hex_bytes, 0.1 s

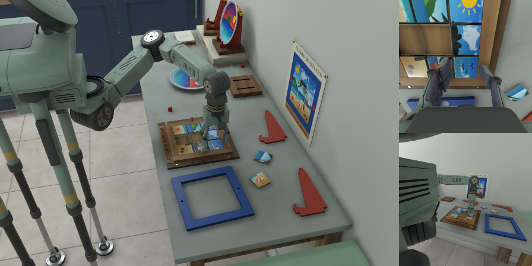R 53 922 1052, 0 100 0, 98 0 22, 63. Base. Camera 959, 0 64 77, 100 0 0

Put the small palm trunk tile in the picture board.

7FE8007AB800800800795800800800
